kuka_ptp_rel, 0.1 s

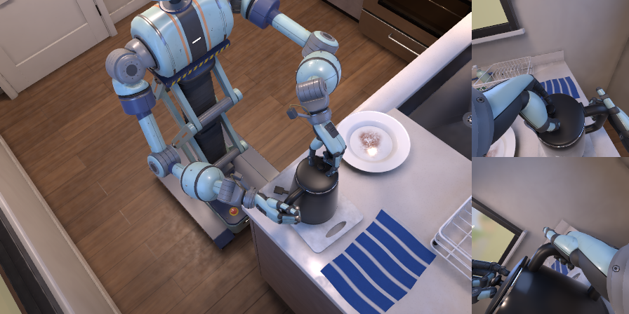R joints 26 12 -12 94 -134 30 -115, 697 -98 156, 43 90 0, 90 -43 -1, 0, tips 65 96 80, 22 55 83, 5 53 83, -12 51 82. L joints 78 13 -55 81 43 -85 71, 680 -15 231, 7 -38 -92, -99 -16 0, 23, tips 15 -20 124, 15 -73 125, 6 -43 74, -10 -40 66. Torso joints 444. Camera 1002 -480 1254, -43 27 -86, 65 75 -9

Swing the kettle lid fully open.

R: PTP_REL {A1 0.02, A2 0.02, A3 -0.01, A4 -0.06, A5 0.05, A6 -0.03, A7 -0.03}
R: SET_index({index_x 0.0, index_y 0.0, index_z -1.0})
L: PTP_REL {A1 0.01, A2 -0.03, A3 -0.01, A4 -0.07, A5 0.00, A6 0.03, A7 -0.03}
L: GRIP(11.2)
L: SET_thumb({thumb_x 0.0, thumb_y -3.1, thumb_z 0.0})
L: SET_index({index_x 0.0, index_y 3.6, index_z 0.0})
